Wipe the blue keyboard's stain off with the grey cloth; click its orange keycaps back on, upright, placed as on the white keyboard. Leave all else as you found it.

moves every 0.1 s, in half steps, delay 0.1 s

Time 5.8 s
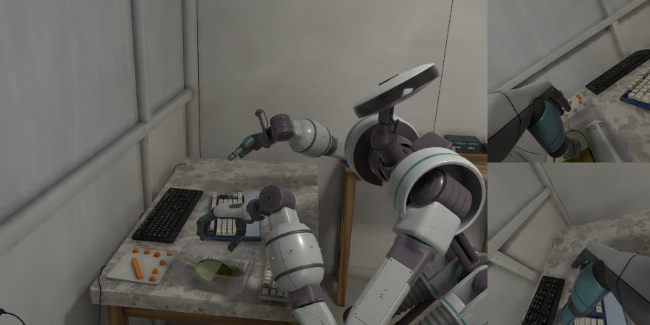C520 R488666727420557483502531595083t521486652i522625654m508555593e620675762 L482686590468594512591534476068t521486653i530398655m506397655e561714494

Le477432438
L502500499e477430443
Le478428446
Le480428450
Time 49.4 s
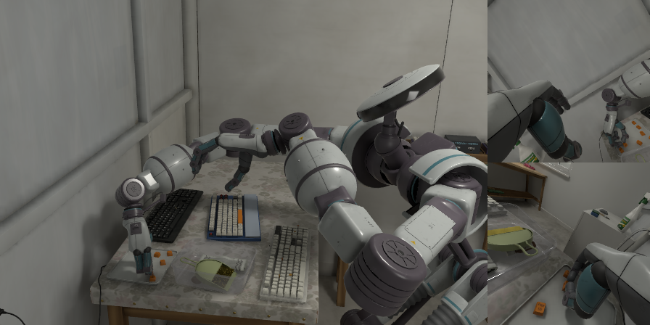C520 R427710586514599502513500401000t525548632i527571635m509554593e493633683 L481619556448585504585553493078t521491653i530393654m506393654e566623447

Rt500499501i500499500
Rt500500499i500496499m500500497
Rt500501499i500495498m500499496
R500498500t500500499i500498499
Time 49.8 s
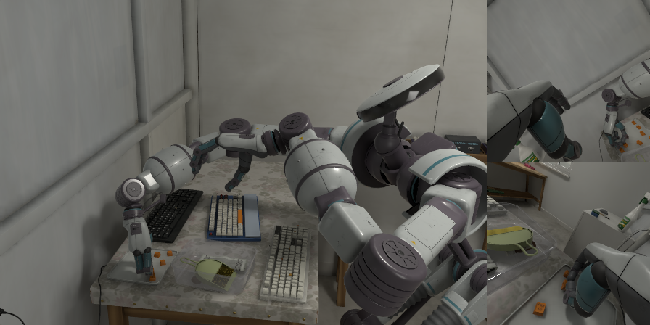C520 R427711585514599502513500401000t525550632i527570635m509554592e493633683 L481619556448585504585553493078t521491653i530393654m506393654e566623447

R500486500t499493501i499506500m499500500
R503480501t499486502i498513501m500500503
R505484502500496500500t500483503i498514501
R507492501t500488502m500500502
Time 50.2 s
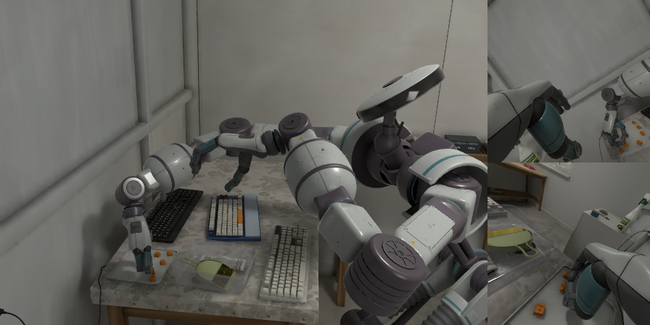C520 R427709586514599502513500401000t524545633i527574635m508554591e493632683 L481619556448585504585552493078t521491653i530393654m506393654e566623447

Rt500495500m500501501
Rt500499499
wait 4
R502500499
hold
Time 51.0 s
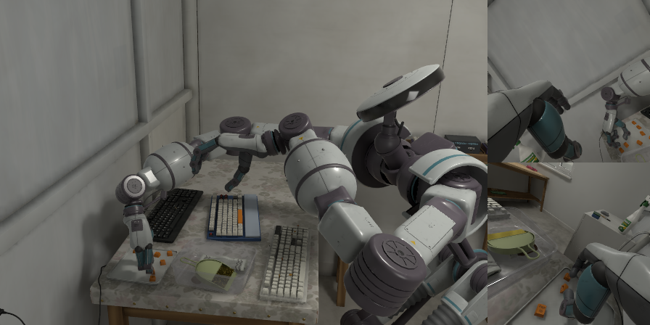C520 R428708586514599502514500401015t524533634i526583635m509555593e493631684 L481619556448585504585552493078t521491653i530393654m506393654e566623447

hold
hold
R500506504500504500500t500501500i500499500
R501510508500506500500t500503499i500497499m500500498
R501514508500506500500t500502500i500498500m499500500
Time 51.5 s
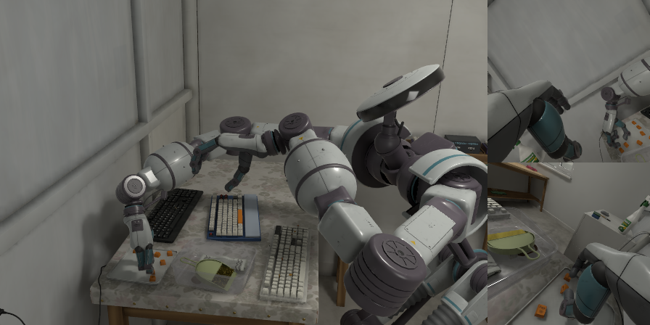C520 R428708586514599502514500401015t524534634i526583635m509555593e493631684 L481619556448585504585552493078t521491653i530393654m506393654e566623447

R501512502t500501499
R500510500t500502499i500498499m500500498
Rt500498500i500499500m500500501
R500500500t500501500i500498499m501500499
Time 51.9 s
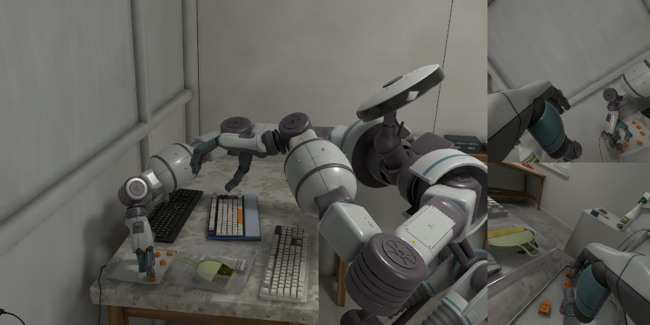C520 R429710587514599502511500401012t524536633i526581635m508555592e494632685 L481619556448585504585552493078t521491653i530393654m506393654e566623447

Rt500499501i500501501m500500502
Rm500500501
Rt500502500i500497500
R501504497t500505500i500495500
R500504496
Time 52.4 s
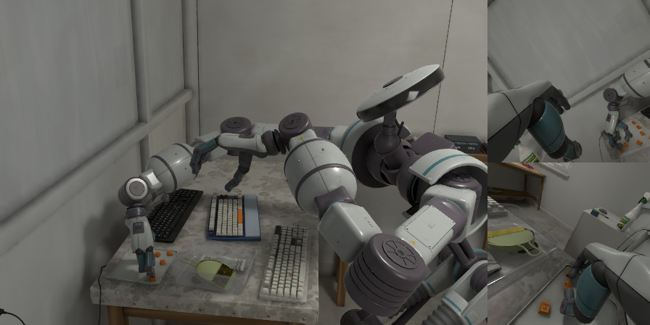C520 R428711587514599501511500401010t524536633i526579635m508554593e494632685 L481619556448585504585552493078t521491653i530393654m506393654e566623447

Ri501495500
Rt500502500i501495500
Rt500502500i501495500
Rt500503500i500495500
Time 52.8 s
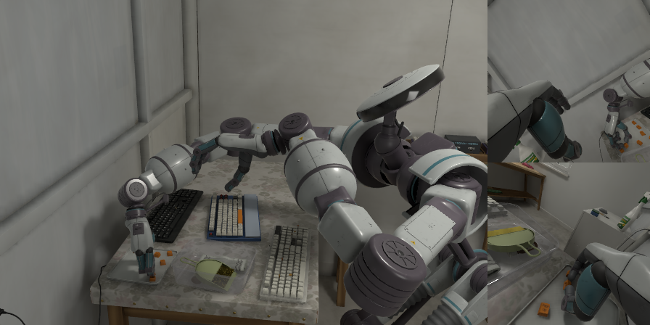C520 R429711586514599502511500401002t524541633i527573635m508554593e493632685 L481619556448585504585552493078t521491653i530393654m506393654e566623447

Rt500499499i500499499
Rt500501498i500498498m500500498
Rt500502498i500497498m500499496
Rt500504499i500496499
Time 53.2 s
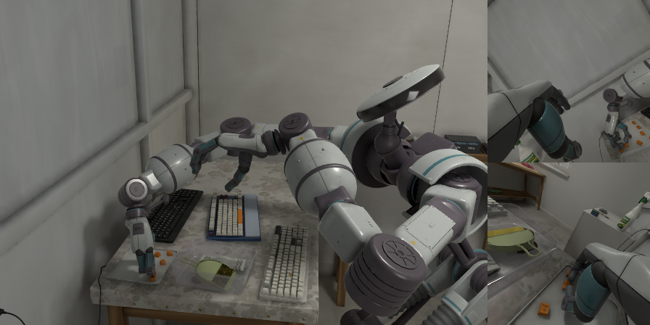C520 R429711586514599502511500401002t524541633i527571635m508554592e493632685 L481619556448585504585552493078t521491653i530393654m506393654e566623447

Rm500500496
Ri501496499m500500496
Rm500500496
R500496500m500500496
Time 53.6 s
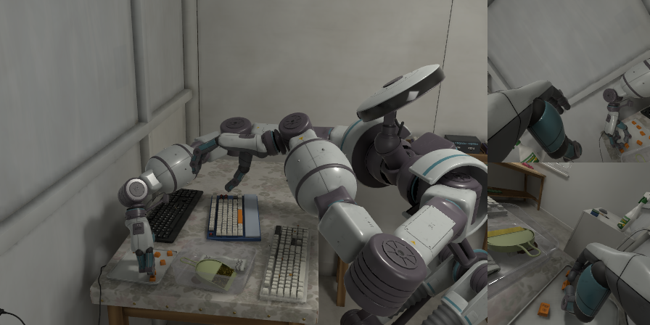C520 R429711586514599501511500401001t524541633i527571635m508554587e493632685 L481619556448585504585553493078t521491653i530393654m506393654e566623447

R500492500m500500496
R498490501498498505500
R494490502498496512500m500501497
R491492504496492523500
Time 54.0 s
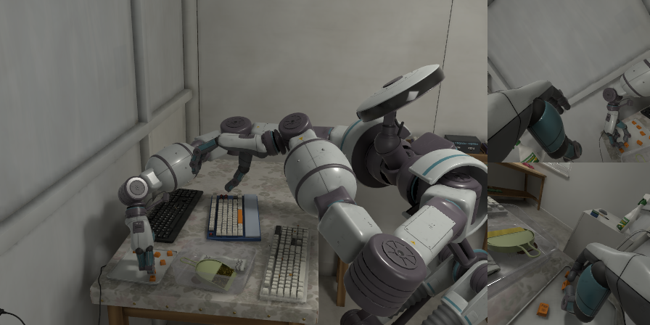C520 R428710586512599501512499401001t524541633i527571636m509554582e494632686 L481619556448585504585552493078t521491653i530393654m506393654e566623447

R487492505495490535500
R482496509492486544500m500501498
R480496510489484552500
R477498513486482555500
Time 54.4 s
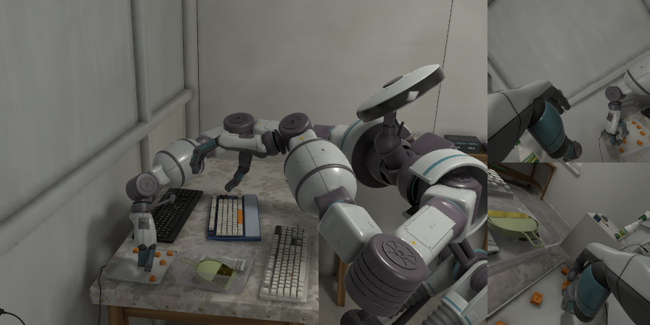C520 R424708587487599497520500402002t524541633i527571636m508555580e496630692 L481619556448585504585553493078t521491653i530393654m506393654e566623447

R477500513483480559500e529502562
R476502514482480557500e530512557
R477506512481482555500e531520554
R479508513483484548500e527526545
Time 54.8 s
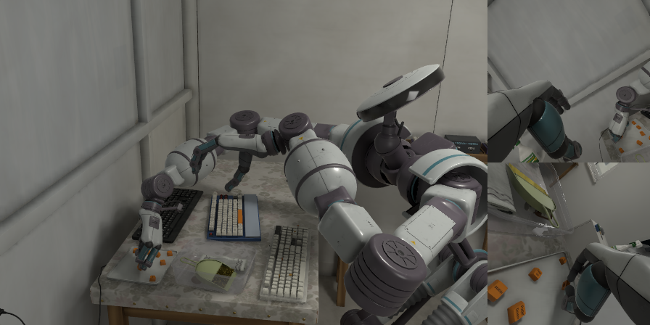C520 R417707589451586483533500405002t524541633i527571636m508556579e502630704 L481619556448585504585553493078t521491653i530393654m506393654e566623447

R483510511483486539500e523524536
R488506507487490527500e516522524
R493506505492494516500e510520515
R494502502496498510500e506508509
